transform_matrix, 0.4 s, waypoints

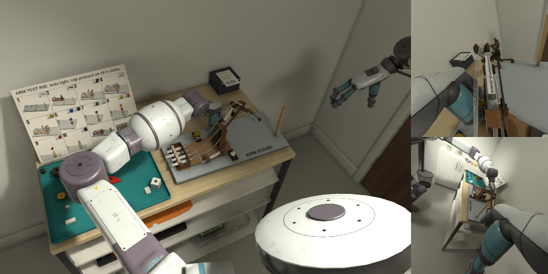R 804 -450 222, 0 1 -100, 9 100 1, 119, tips 21 -14 152, 30 130 154, 6 130 155. L 866 72 62, -6 -18 -98, -94 35 0, 24, tips 21 -34 153, 33 -78 155, 9 -78 155. Base. Camera -36 240 1015, 66 -9 -75, -10 -99 4
right matrix: -0.996 0.089 0.002 0.804 0.089 0.996 0.007 -0.450 -0.001 0.007 -1.000 0.222; gripper: 0.119; thumb: 0.021 -0.014 0.152; index: 0.030 0.130 0.154; middle: 0.006 0.130 0.155
left matrix: -0.345 -0.937 -0.065 0.866 -0.919 0.351 -0.182 0.072 0.193 -0.003 -0.981 0.062; gripper: 0.024; thumb: 0.021 -0.034 0.153; index: 0.033 -0.078 0.155; middle: 0.009 -0.078 0.155
base: 0.000 0.000 0.000

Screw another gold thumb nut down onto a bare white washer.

right matrix: -0.996 0.089 0.002 0.805 0.089 0.996 0.007 -0.449 -0.001 0.007 -1.000 0.222
left matrix: -0.747 -0.649 -0.142 0.867 -0.637 0.761 -0.123 0.071 0.188 -0.001 -0.982 0.062; gripper: 0.002; thumb: 0.023 -0.059 0.146; index: 0.032 -0.071 0.152; middle: 0.008 -0.069 0.150
